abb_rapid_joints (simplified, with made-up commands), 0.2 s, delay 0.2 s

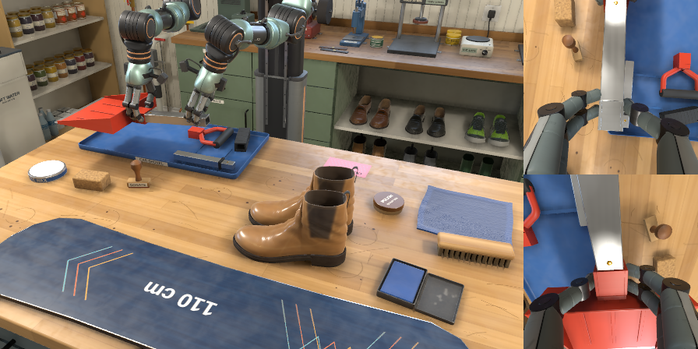R joints 53 -14 43 -14 -97 9, 654 -119 1066, 1 -10 -100, 100 2 1, 31, tips 0 -24 144, 12 24 146, -12 24 147. L joints 46 -11 55 14 -97 14, 644 49 1079, 3 -37 -93, -100 -8 -1, 23, tips 0 21 144, 12 -19 146, -12 -19 146. Torso joints 908. Base. Camera 1579 631 1550, -79 -34 -51, -39 92 0
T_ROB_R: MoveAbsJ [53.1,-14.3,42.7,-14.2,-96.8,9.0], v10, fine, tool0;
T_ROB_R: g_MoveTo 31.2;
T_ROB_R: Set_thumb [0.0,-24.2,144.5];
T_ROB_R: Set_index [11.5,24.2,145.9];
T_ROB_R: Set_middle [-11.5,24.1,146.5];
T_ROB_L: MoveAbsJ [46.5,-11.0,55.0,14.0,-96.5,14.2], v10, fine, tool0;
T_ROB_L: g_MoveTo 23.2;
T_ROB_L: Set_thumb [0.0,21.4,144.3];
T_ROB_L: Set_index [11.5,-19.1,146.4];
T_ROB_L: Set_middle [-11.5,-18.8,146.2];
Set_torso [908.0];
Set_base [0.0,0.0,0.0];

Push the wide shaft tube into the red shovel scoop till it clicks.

T_ROB_R: MoveAbsJ [52.9,-14.5,43.2,-14.7,-97.1,9.0], v10, fine, tool0;
T_ROB_R: g_MoveTo 16.5;
T_ROB_R: Set_thumb [0.0,9.9,127.0];
T_ROB_R: Set_index [11.5,-4.6,135.0];
T_ROB_R: Set_middle [-11.5,-5.2,134.0];
T_ROB_L: MoveAbsJ [49.7,-9.1,46.4,20.0,-91.8,9.0], v200, fine, tool0;
T_ROB_L: g_MoveTo 8.4;
T_ROB_L: Set_thumb [0.0,-12.8,126.2];
T_ROB_L: Set_index [11.5,9.9,132.5];
T_ROB_L: Set_middle [-11.5,9.0,133.4];
Set_base [0.0,-0.1,0.0];
